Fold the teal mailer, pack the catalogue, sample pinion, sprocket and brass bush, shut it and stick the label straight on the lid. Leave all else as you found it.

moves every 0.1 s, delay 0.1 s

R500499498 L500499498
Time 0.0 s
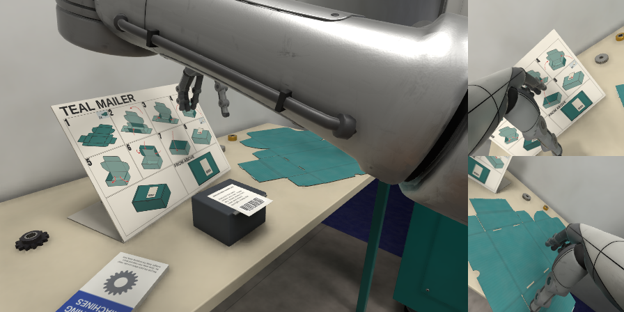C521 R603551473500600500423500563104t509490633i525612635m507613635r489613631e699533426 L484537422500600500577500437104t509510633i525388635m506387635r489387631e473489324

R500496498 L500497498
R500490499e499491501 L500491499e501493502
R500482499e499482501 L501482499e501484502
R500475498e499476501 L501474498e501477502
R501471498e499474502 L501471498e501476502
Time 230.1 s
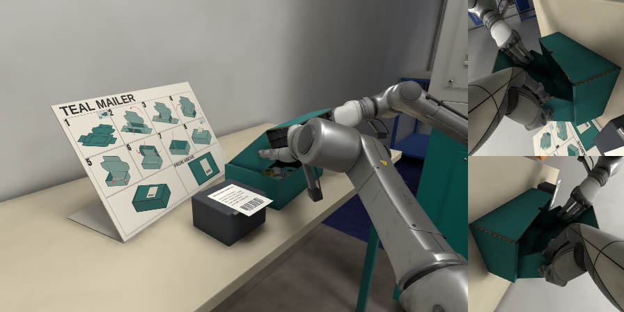C521 R553562453425530559438499422000t518545632i524559634m506559634r489558631e675565401 L517562409426531560437500422000t518455632i525440634m507440634r489440631e555562280

Rt501516493r500501500 L503513497t501485494
R500504500t501516493i499490496m500498499r500499500 Lt501485494r500501500
Rt501516493r500499500 Lt501484494
Rt501516494r499500500 Lt501484494
R500499499500500500500t501517493 Lt501484494
Rt501517493 Lt501484493i499510496m499502500
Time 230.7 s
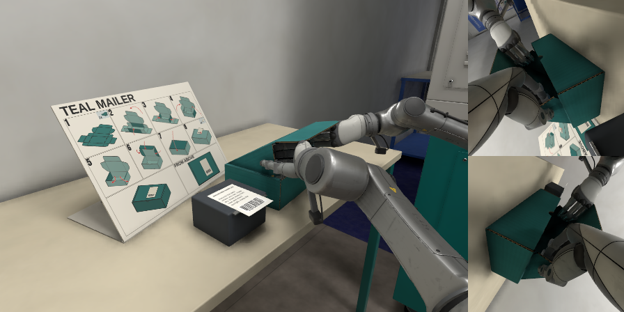C521 R554567452424521562437500422000t518545632i525559634m506559634r489558631e682564398 L518567408424522561437500422000t518455632i524440634m507440633r489440631e565565276

Rt501517493 Lt501484493
Rt501517493 Lt501484493
Rt501517493 Lt501484493
Rt501517493r500501501 Lt501484493
Rt501517493i498490496 Lt501484493
Rt501517493 Lt501484493
Rt501517493 Lt501483493
Rt501509497i499495498m500499500r500500501 Lt501492497i499505498m500501500r500501500
Rt500499500i501500500m500499500r500500499 Lt500500499i500501500m500501500r500501500
Ri501501500m500501500r500501500 Lt500501500i500499500m500499500r500499500
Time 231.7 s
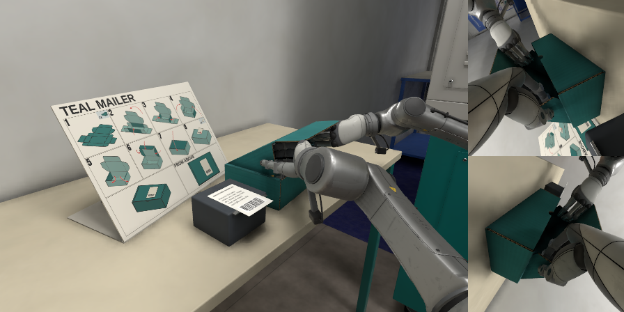C521 R554566452424521562437500422000t518545632i524559634m507560634r489558631e682564398 L518566408424522561437500422000t518455632i524440634m506440634r489440631e565565276

hold
R502500499 L502500498
R504500497 L505499496501500500500i500499500m500499500r500499500
R511498491499500499500t500499499i500503500m500503500r500504500 L512496490t500501499i500496500m500496500r500496500
R520495484t499494500i500506501m500506501r500508500 L521493484t499506500i500494501m500494501r500492500
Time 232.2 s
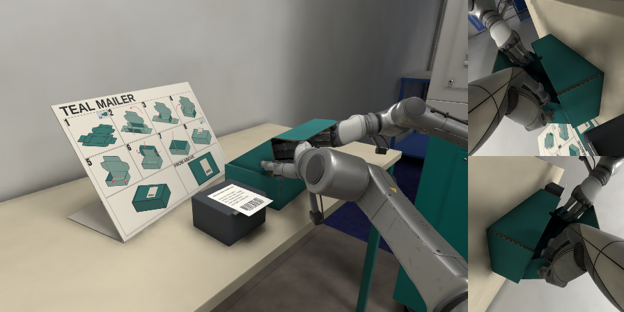C521 R555567452424522562437500422003t517542633i525560634m507560634r489559631e682564398 L519567407424523561437500422003t517458633i524440634m506439634r489439631e565565276

R528492487t499496500i500504501m500504501r500505500 L518491474t499504500i500497501m500497501r500495500
R534491501t499494501i500505501m500505501r500507500e533488503 L505491465t499507501i500496501m500496501r500494500
R531491520498499498500t499495501i500504500m500504500e529486521 L487489463501498497500i500497500m500497500
R523492538495499494500t499494501i500505500m500505500r500505500e516487539 L475485467502495490500t499506501i501495500m500496500r500496500
R507493545490500488500t499497501i500503500m500503500e494492550 L472481478503491484500r500498500
